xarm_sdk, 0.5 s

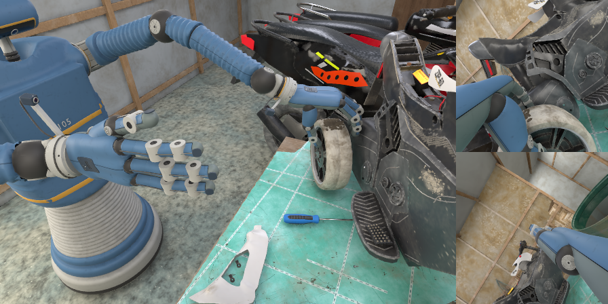R 847 -123 507, 46 88 6, 88 -47 7, 46, tips 92 165 118, 47 229 154, 8 245 163, -30 231 156. L 1087 367 225, 40 16 -90, -84 -33 -43, 98, tips 27 -8 198, 37 -132 200, 7 -131 200, -22 -132 194. Camera 1188 -487 783, -43 67 -60, 87 48 -8
right.set_servo_cartesian([847.3, -122.6, 507.2, 48.1, -84.4, -166.0])
right.set_gripper_position(252)
right.move_thumb(92.1, 165.4, 118.1)
right.move_index(47.2, 228.7, 153.9)
right.move_middle(7.9, 245.1, 162.7)
right.move_ring(-30.4, 231.2, 155.5)
left.set_servo_cartesian([1086.5, 366.6, 225.3, -154.5, 0.1, -68.2])
left.set_gripper_position(541)
left.move_thumb(27.2, -7.7, 197.9)
left.move_index(36.7, -131.8, 200.0)
left.move_middle(6.9, -131.0, 199.5)
left.move_ring(-22.0, -131.9, 193.7)

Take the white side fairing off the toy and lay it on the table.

right.set_servo_cartesian([847.3, -121.7, 507.3, 48.8, -84.5, -166.7])
right.set_gripper_position(255)
right.move_middle(8.0, 245.0, 162.7)
right.move_ring(-31.1, 231.3, 155.4)
left.set_servo_cartesian([1057.1, 359.7, 285.8, -154.3, 0.2, -68.3])
left.set_gripper_position(471)
left.move_thumb(25.0, -21.1, 197.8)
left.move_index(36.7, -131.8, 200.1)
left.move_middle(6.9, -132.0, 199.5)
left.move_ring(-22.0, -131.7, 193.7)
